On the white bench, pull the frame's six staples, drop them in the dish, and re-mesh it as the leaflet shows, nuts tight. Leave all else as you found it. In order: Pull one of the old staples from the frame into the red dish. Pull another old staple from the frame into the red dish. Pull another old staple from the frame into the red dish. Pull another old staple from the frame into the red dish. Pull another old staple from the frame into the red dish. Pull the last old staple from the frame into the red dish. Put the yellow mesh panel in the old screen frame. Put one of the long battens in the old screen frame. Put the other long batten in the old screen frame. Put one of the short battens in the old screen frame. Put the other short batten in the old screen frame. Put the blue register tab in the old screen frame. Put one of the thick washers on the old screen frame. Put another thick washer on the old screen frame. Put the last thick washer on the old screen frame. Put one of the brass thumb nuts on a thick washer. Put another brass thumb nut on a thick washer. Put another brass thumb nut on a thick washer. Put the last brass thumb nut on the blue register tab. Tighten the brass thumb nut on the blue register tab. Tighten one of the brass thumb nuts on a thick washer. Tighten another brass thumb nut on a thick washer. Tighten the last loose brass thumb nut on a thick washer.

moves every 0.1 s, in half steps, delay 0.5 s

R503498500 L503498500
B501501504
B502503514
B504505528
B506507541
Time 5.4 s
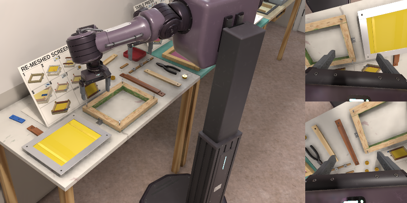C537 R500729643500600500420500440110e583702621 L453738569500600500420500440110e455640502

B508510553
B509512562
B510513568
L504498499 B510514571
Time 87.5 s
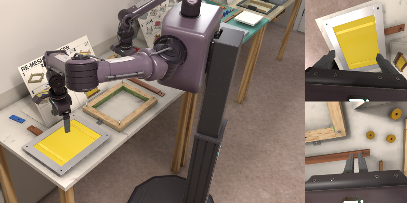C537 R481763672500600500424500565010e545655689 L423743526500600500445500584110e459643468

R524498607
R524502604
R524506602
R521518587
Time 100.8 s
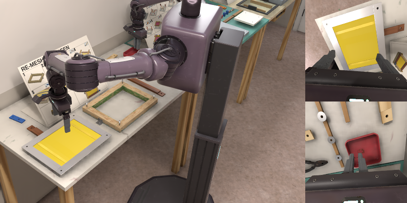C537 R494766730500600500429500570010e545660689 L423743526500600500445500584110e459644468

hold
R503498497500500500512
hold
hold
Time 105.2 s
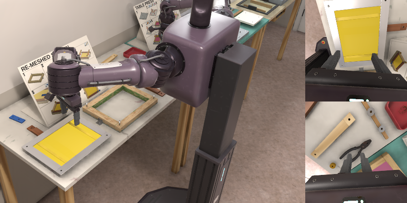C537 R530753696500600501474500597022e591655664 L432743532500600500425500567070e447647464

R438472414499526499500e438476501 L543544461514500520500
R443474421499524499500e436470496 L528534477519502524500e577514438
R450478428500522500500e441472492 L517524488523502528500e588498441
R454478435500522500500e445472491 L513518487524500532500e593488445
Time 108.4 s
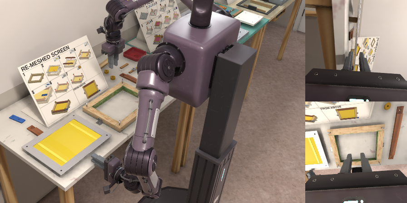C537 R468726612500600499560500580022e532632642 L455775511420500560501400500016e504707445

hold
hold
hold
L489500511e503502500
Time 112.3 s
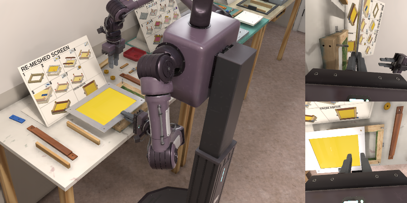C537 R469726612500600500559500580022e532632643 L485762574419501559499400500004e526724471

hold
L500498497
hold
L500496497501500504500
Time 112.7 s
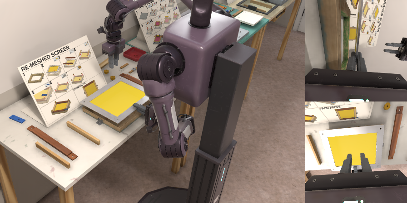C537 R469726613500600499559500580022e532632643 L497764590419501559499400500004e535726486

L500500497503500506500
L497504497
L499504499503500503500
L500502497
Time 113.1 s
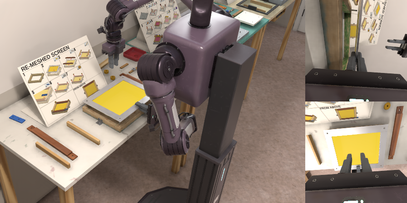C537 R469726612500600499559500580022e532632643 L498765591420501560499400500004e536726487

L500504497
L501506499
L501504499
L500504497
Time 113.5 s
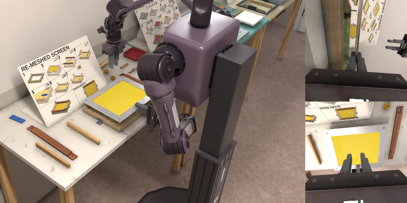C537 R469726612500600499559500580022e532632643 L497766591420500560500400500004e536727488

L500506497
L501504499
L501500499
hold
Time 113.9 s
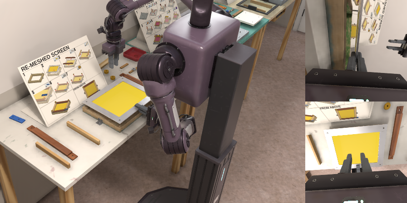C537 R469726612500600499559500580022e532632643 L497767591420499560500400499004e536727489

hold
hold
hold
L500496497
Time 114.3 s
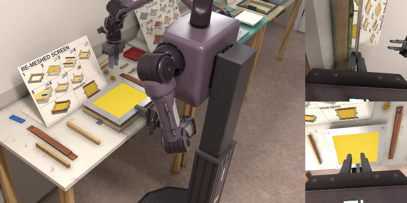C537 R469726612500600499559500580022e532632643 L497769591420499560500400499004e536727490

L499496496
L499496496503500503500
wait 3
L499502496499500499500
L499508496494500492510
L499506496496500493509
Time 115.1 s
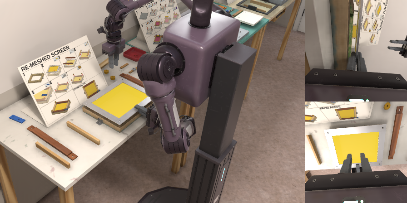C537 R469726613500600499559501580022e532632643 L497769590420499560501400499004e536727490

hold
hold
hold
hold
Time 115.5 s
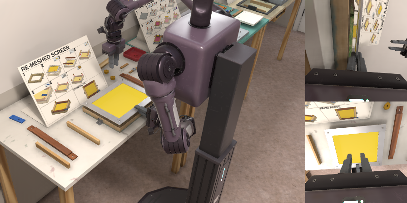C537 R469726612500600499559501580022e532632643 L497770590420504560497400502004e536726489

R504500501501498499478
R520500522501482499500
R537502548501462501500
R553504569500448503500
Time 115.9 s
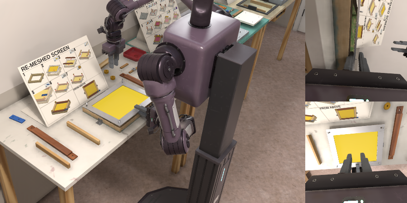C537 R469726612500600499559500580022e532632643 L497770590420505560496400502013e536726488

R562504580500440500500 L507500496
R565504583500436500500 L528500480
R563504581500434500500e571484527 L549494461e535484473
R565502580500434500500e570496526 L545468449496500493500e525478437
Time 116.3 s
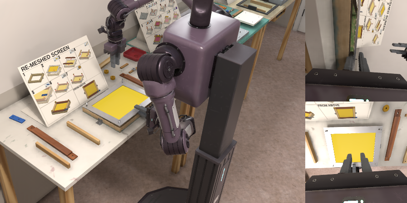C537 R473727618500600500547500588010e536631646 L497770590420504560496400502013e536726488

R566502578501434499500e571510527 L519438446490500487500e491480418
R563504581501436499500e571520527 L478430456487500482500e469482420
R559506583500436500500e572522523 L442436471484500479500
R560508584500434500500e567516515 L415456487483500478500
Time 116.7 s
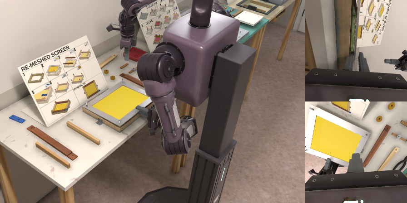C537 R487728637500600500500500600000e553628654 L502770587420505560496400503013e539725485

R560504581503436500500e564520512 L401478498484500479500
R552502564503448500500e551518508 L394488503486500480500
R540502545500462500500 L395490501486500480500
R520498522500478500500 L395490501486500480500
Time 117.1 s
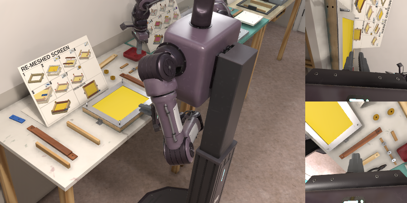C537 R501729655499600500452500588000e570632660 L498756577422521558483402513013e534721468

R504498504 L395492501486500480500
L395492501487500479500
R500498497501500499500 L395492501487500479500
L398490501486500480500
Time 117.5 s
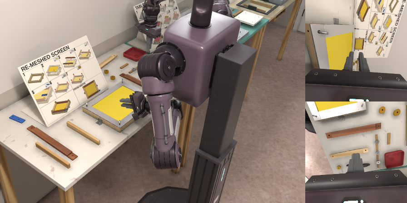C537 R512731671499600500422499562000e582635662 L475752578427541554468409525013e524722466

L401490501486500480500
R501498496 L418492498488500483500e484514545
L442496496490500487500e503514548
L472498498
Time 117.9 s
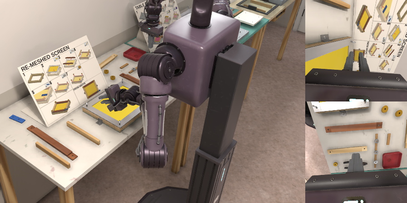C537 R513731672500600500420500560000e582635662 L451751579434557549454418534013e512725470

L491496497499500499500
L500498497
hold
hold
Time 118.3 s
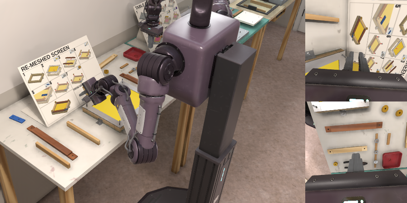C537 R513731671500600500420500560000e582635662 L433750580442569543445428542013e506728478

hold
R500498497
R497498494 L503500497
hold
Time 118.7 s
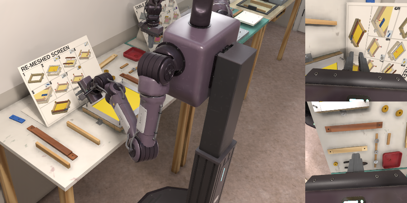C537 R513731671500600500420500560000e582635662 L432749580443570542444429542013e506728480

L500500497
hold
hold
Le493500499
Le466490481
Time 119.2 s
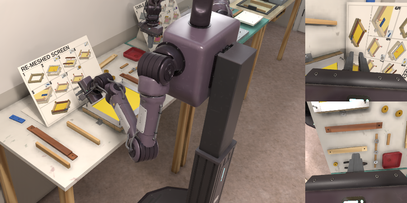C537 R512731671500600500420500560000e582635662 L432749580443570542444429542013e506728480

Le440480467
Le433474465
L500500497501500499500e435472470
L501498499e437470475
Le440468481
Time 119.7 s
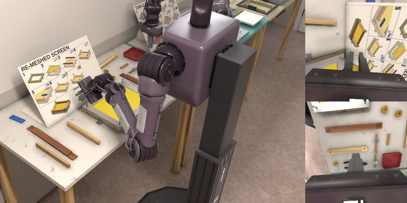C537 R512731671500600500420500560000e582635662 L432750580443570542444429542013e503727477

Le442466485
Le443464489
Le446464495
Le449462498
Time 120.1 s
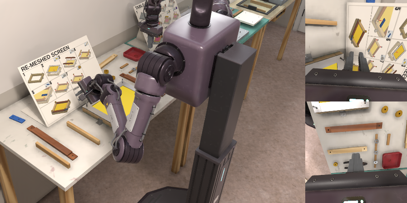C537 R512731671500600500420500560000e582635662 L431750580443570542444429542013e488720470

Le451462502
Le452460506
Le453460508
Le456460510
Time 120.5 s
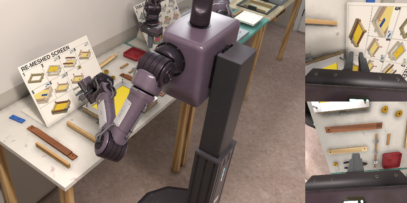C537 R512731671500600500420500560000e582635662 L432749580443570542444429542013e474711466

Le459460513
R501498499 Le462458516
Le463458517
Le465458519
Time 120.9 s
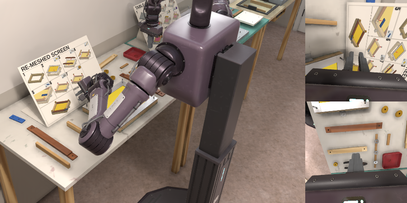C537 R512731671500600500420500560000e582635662 L432749580443570542444429542013e463701466

Le468460522
Le469458523
Le472458526
Le472454529
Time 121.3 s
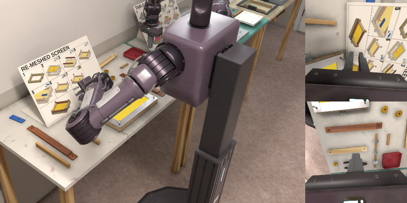C537 R512731671500600500420500560000e582635662 L432749580443570543444429542013e454691469

Le475456529
hold
hold
hold
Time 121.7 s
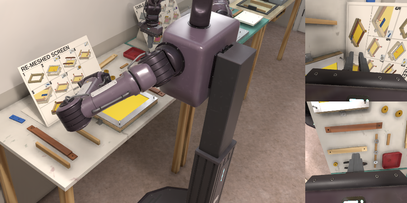C537 R512731671500600500420500560000e582635662 L432749580443570543444429542013e447681473

L500498475489514497527e498480484
L497496452479530493500
L494494444476536490500
L495496442473538490500
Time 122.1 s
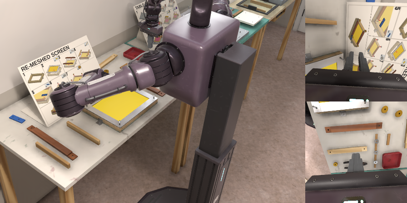C537 R512731671500600500420500560000e582635662 L432749580443570543444429542013e444676477

L495496442473540490500
L495496442473538490500
L495494439473538490500
L495494439473538490500
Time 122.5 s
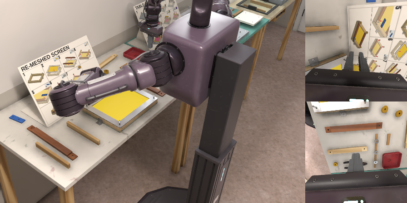C537 R512731671500600500420500560000e582635662 L431749573452576543449436557013e446669469

L494494441474538492500
L495494439474538492500
L495494439473538490500
L494494441472538492500
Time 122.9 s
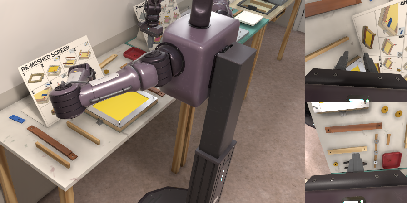C537 R512731671500600500420500560000e582635662 L430748560470588537466453582040e449664461

L494494438472538492500
L494492438473536490500
L494492444474534492500
L495494451479530493500
